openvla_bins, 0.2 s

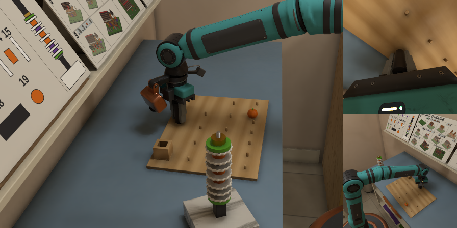R 23 8 1357, 7 85 52, 65 36 -67, 26. Camera 1564, -7 -85 -52

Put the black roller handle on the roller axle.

128 128 128 128 128 128 0
